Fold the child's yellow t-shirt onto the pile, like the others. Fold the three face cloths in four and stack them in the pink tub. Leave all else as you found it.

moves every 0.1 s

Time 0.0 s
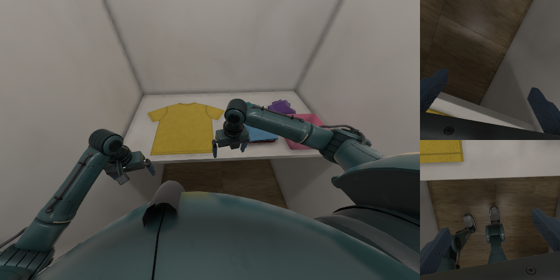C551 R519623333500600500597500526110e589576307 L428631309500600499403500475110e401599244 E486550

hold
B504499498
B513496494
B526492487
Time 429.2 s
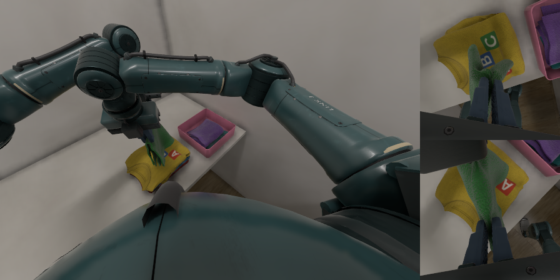C551 R454581316496598521598499521008e528540323 L449581339502600491598500521007e402539286 E486550

R502500504500498500500 L499500503500497500500
R504500508499495501500 L498500507499494500500
R506500510499492501500 L498500509499492500500
R506500510499491500500 L499500509500492500500
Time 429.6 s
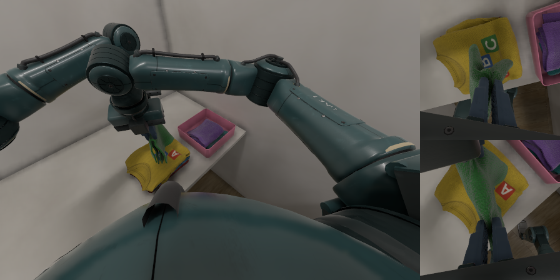C551 R455581319494598520596500528008e531540323 L448581341502599490596501528007e403539287 E486550

R506499511500491500500 L499500509500491499500
R506500512500490500500 L498500509499490499500
R506500513499489499500 L498500510499489500500
R506500513499488499500 L498500510499489500500
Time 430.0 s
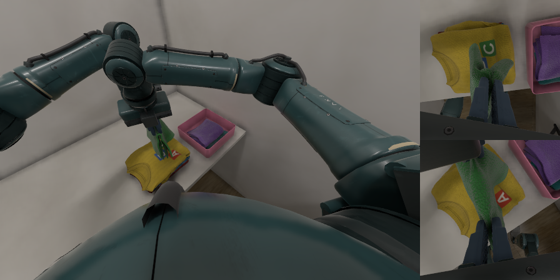C551 R458581324492598518591500542008e535540325 L448581345505599489591500542007e405539289 E486550

R507500514500488500500 L498500510500488499500
R507500515500488500500 L497500510500487499500
R507500515499487500500 L498500510499487500500
R507500516499487500500 L498500511499487500500
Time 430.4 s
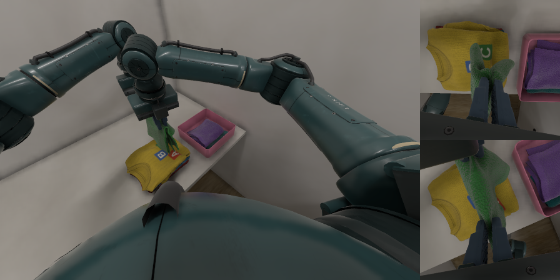C551 R461581331489598515581500559008e540541326 L447581350508599489581500559007e408539290 E486550

R508500517500486500500 L499499511499487499500
R507500517500486499500 L498499511499486499500
R507500518499486499500 L498500510500486499500
R507500519499486499500 L498500510500486499500
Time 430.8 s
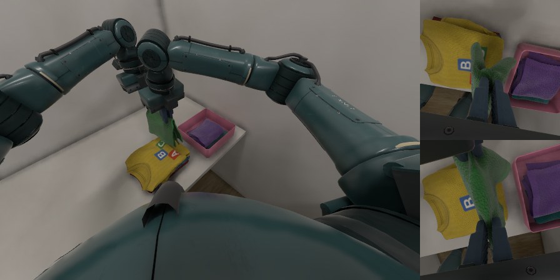C551 R464581339487598512568500574008e544541326 L446581354511599490567500574006e411539291 E486550

R507500519500486499500 L499500510500486499500
R507500519501485499500 L500500511500485499500
R507500520502485498500 L499500511501485498500
R507500520503485497500 L499500510503485497500
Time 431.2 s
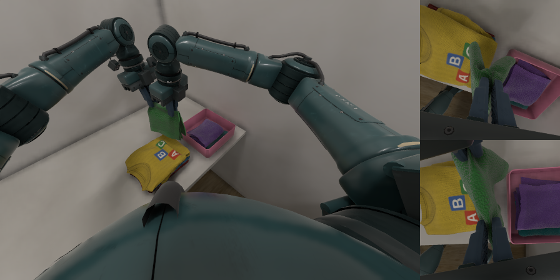C551 R466581347487599510550498586008e546541326 L446581359516599493550498587006e413539292 E486550

R506500520504485497500 L499500510504484496500e492499497
R506500521505485497500 L500500510505484496500
R506500522506485496500 L500499510506485497500
R506500521507486496500 L501500510506485497500
